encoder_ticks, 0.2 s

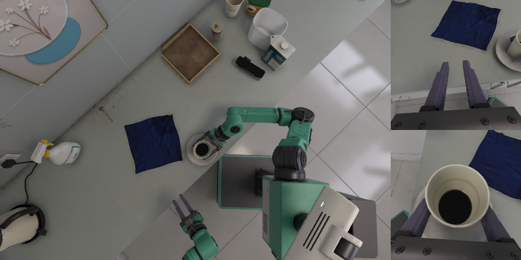R joints -43 37 29 124 -96 53 -54, 379 -216 38, 60 51 -62, 65 -76 0, 67. L joints 55 46 -51 116 -116 63 12, 465 -11 153, 50 -55 -67, -74 -67 0, 25. Torso joints 748. Camera 401 -214 1148, 0 -9 -100, -100 -3 0
1561,2463,2377,3454,959,2655,1438,67,2672,2573,1465,3371,725,2768,2179,25,748

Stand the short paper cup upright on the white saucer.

1560,2462,2377,3453,961,2655,1436,80,2672,2573,1466,3370,725,2768,2179,25,748
